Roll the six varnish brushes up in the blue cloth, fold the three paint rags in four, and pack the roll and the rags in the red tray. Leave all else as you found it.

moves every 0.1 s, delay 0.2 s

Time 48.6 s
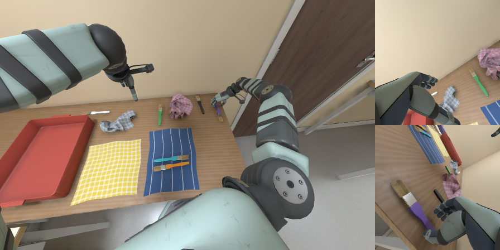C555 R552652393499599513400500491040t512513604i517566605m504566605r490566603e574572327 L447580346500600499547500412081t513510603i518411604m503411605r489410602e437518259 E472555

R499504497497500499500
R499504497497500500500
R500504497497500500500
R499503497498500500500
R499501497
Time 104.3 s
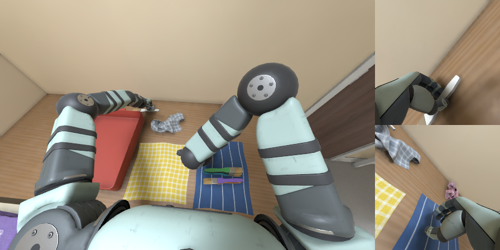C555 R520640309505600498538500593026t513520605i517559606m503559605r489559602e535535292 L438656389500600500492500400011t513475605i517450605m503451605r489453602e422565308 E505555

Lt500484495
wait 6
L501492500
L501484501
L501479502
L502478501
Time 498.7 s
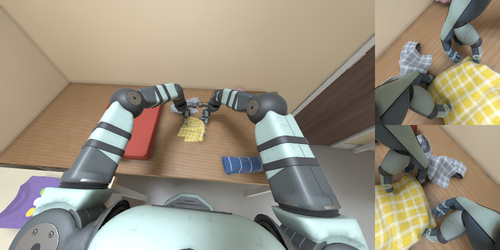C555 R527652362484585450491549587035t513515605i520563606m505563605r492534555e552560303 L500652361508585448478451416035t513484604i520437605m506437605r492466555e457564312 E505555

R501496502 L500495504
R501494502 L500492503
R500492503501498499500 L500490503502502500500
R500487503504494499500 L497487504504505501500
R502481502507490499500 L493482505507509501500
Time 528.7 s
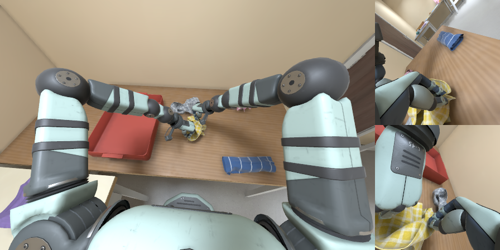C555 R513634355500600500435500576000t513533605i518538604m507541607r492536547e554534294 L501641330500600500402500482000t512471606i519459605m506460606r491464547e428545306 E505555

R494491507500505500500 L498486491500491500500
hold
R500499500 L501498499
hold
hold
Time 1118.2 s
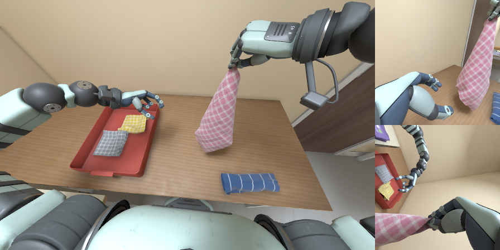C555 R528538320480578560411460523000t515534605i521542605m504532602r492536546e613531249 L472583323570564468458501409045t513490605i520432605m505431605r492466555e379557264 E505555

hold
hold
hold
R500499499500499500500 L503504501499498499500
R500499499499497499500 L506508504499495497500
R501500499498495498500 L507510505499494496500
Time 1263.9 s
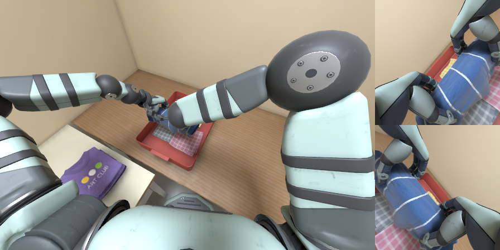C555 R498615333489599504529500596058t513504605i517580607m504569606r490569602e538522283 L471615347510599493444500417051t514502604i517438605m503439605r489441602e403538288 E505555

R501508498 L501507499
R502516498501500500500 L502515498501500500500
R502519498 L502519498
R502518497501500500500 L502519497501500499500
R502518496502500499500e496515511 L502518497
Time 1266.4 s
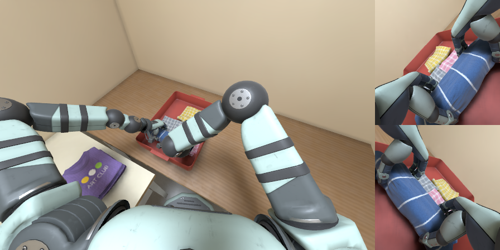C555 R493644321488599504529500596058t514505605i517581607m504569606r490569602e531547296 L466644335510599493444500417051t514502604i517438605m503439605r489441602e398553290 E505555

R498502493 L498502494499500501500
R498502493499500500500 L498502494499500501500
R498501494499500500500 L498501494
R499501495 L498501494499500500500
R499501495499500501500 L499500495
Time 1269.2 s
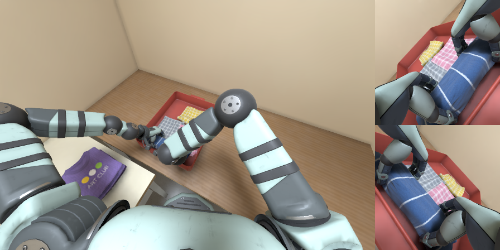C555 R489650314486599499530506595058t514505605i517581607m504569606r490569602e528552297 L462650328507599488444494417051t514502604i517438605m503439605r489441602e395555289 E505555

hold
Rr500501500 L500500499500500501500
hold
hold
hold
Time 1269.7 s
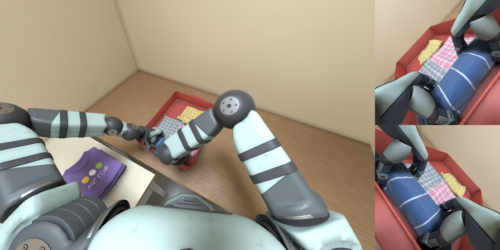C555 R489651313486599498530506595058t514505605i517580607m504569606r490569602e528553297 L462651327507599487444493417051t514502604i517438605m503439605r489441602e396555289 E505555

Rr500499500
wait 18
R501500499499500501500t499509500r500501500 Lt499488501i500507499m500504499
Rt499503501i500502500m499500500r500506501 Lt499493502i500499502m500496501r500493501
Rt499492500i500505498m499511500r500513501 Lt499501501i500488502m500484501r500483501
Rt499486499i500508498m500518500r500515500 L501499499t499506499i500479499m500477500r500475500
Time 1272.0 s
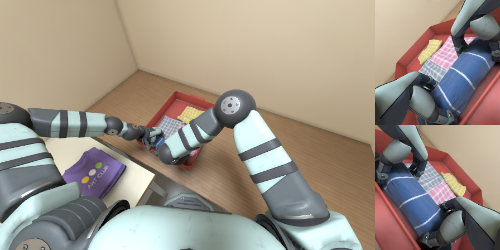C555 R489651313485599497529507595058t514505605i517580607m504569606r490570602e528553297 L462651327507599487444493417052t514502604i518437606m503439605r489441602e396555289 E505555

Rt499486498m500517499r500512499 L501498500t499508498i500479497m500479498
Rt500492498r500508499 Lm500487499r500487498
R500498499500500501500 Lt500503500i500495499m500495499r500494499
hold
R501499500 L501498499
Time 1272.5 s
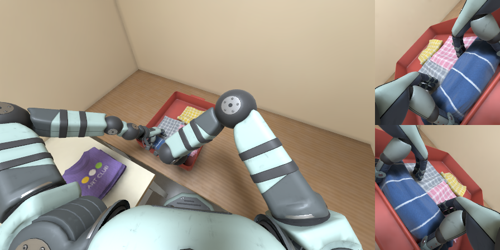C555 R489651313485599497530507595081t513490603i517587605m503588605r490588602e528553297 L462651328507599487444493417081t512508603i518413605m503413605r489414602e396555289 E505555

hold
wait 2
R501498498 L501498499
R500496498 L501496499
R500494499 L501495498
R501493499501500499500 L501494498
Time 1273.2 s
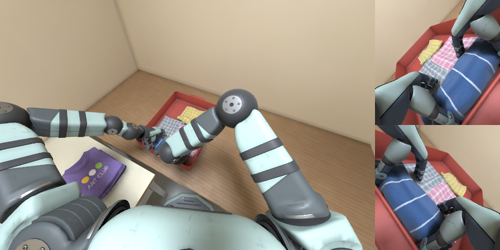C555 R489650313485599497529508595081t513490603i517587605m503589605r490589602e529553297 L462650328507599487444493417081t513509604i518413605m503412605r489412602e396555289 E505555

R501492499 L501492499
R501491498 L501491499
R501490499501500500500 L501490499501500500500e496499495
R501488499 L501488499
R501487499501499499500 L501486499501499499500
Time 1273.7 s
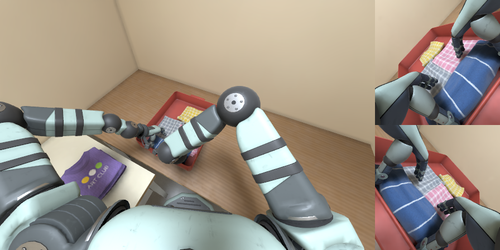C555 R489647313485599498530507595081t513490603i517587605m503589605r490589602e529550296 L462647327507599487444493417081t513509604i518413605m503412605r489412602e395553288 E505555

R501485499502500499500 L501485499501500499500
R501482499502500499500 L501483499502500499500
R501480500502500499500 L501480500502500499500
R502479501502500499500e501483493 L502478500502500499500
R502479500502500499500e499479490 L502478501502500499500
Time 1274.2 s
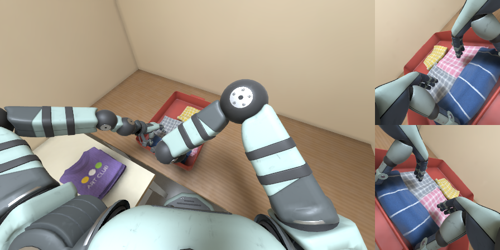C555 R489639313487599500529503596081t513490603i517587605m503589605r490589602e530544294 L462639328509599490444496417081t513509604i518413605m503412605r489412602e393550284 E505555

R505480499e502481491 L499480502502500500500
R508482497501500500500e507484493 L497482503
R514483494e510479490 L493483505
R521483491e514477489 L488483507
R527484488 L484483509
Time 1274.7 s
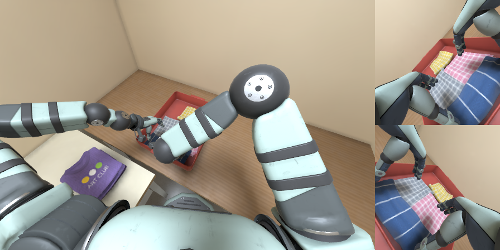C555 R491628314488599504529500596081t513490603i517587605m503589605r490589602e531534290 L462628329510599493444499417081t513509604i518413605m503412605r489412602e391546279 E505555

R530485485 L481485510
R531486485 L480486511
R532488485e519478485 L479487511
R531489485 L480489511
R527490486e531503506 L482490510500500500500
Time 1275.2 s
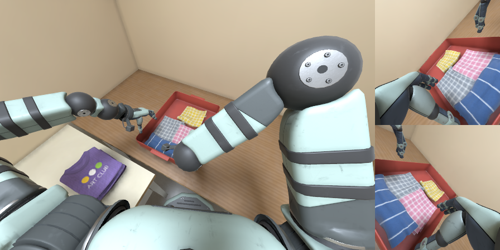C555 R505620308488599504529500596081t513490603i517587605m503589605r490589602e542523285 L452620335510599493444500417081t513509604i518413605m503412605r489412602e387546273 E505555

R518494491e529518518 L489493506
Re513512512 L497498503
R502500500500500499500 L500500500
hold
hold
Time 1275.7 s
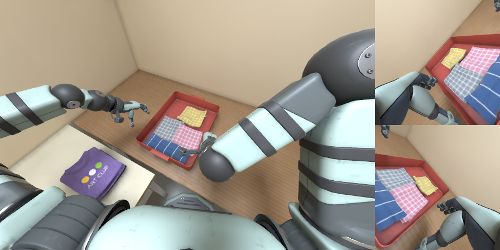C555 R516616303488599503529500596081t513490603i517587605m503589605r490589602e553522286 L444616340510599493444499417081t513509604i518413605m503412605r489412602e385547270 E505555

hold
hold
L502499499
hold
hold
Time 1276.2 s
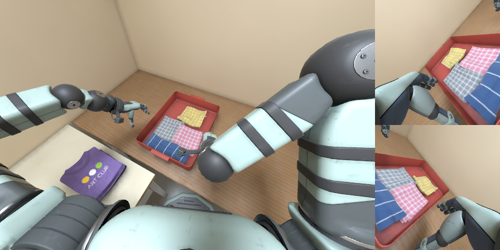C555 R516616303489599504529500596081t513490603i517587605m503589605r490589602e553522286 L444616340510599493444499417081t513509604i518413605m503412605r489412602e385547270 E505555

hold
R501495499 L501495499
R501488499e503491500 L501488499e500492501
R501481498e502483500 L501480499e500483501
R501477498e502479499 L501476498e500479501
R501478498e502480500 L501478498e500480501
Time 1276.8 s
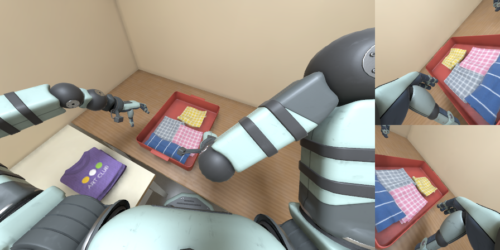C555 R516615303489599504529500596081t513490603i517587605m503589605r490589602e554522285 L444615339510599492444499417081t513509604i518413605m503412605r489412602e385546270 E505555

R501479499e501481501 L501478499e501480501
R501480499e501481501 L501479499e501480501
R501482499e500482502 L501481499e501480502
R501488499e496486505 L501488499e500483503
L501495499
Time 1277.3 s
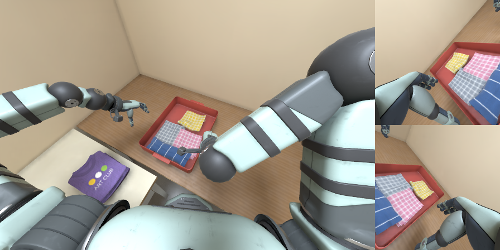C555 R516614303489599503529500596081t513490603i517587605m503589605r490589602e555521285 L444614339510599493444499417081t513509604i518413605m503412605r489412602e385546270 E505555

R500499499
hold
hold
hold
hold
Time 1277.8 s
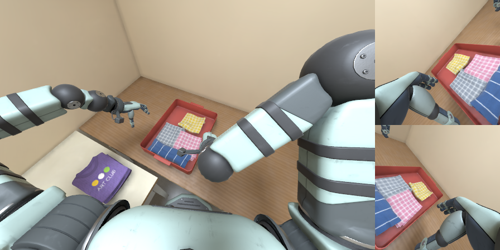C555 R516616303489599503529500596081t513490603i517587605m503589605r490589602e553522286 L444616339510599493444499417081t513509604i518413605m503412605r489412602e385547270 E505555

hold
hold
hold
hold
hold
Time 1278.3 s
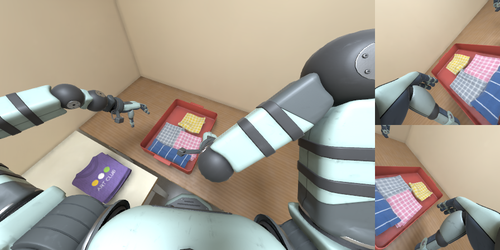C555 R516616303489599503529500596081t513490603i517587605m503589605r490589602e553522286 L444616339510599493444499417081t513509604i518413605m503412605r489412602e385547270 E505555

hold
hold
hold
hold
hold
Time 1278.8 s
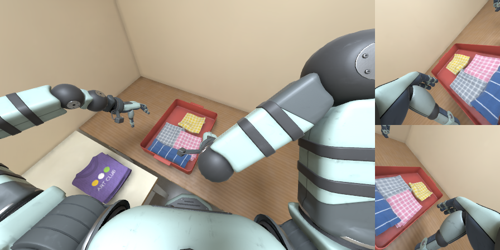C555 R516616303489599504529500596081t513490603i517587605m503589605r490589602e553522286 L444616339510599493444499417081t513509604i518413605m503412605r489412602e385547270 E505555

done
